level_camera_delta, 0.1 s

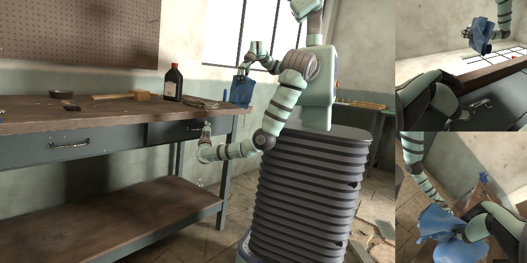R 241 39 1418, 0 100 0, -73 0 -68, 1, tips 13 31 104, 16 45 105, 4 45 105. L 72 300 1335, -5 11 99, 0 99 -11, 40, tips 13 -13 104, 18 -66 105, 4 -66 105. Base. Camera 1085, 2 23 97, 100 -9 0

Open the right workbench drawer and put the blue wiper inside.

R500500500500500500499t502518493i500487495m500495497 L489505525502500500500t500500500i500500500m500500500 B500500500
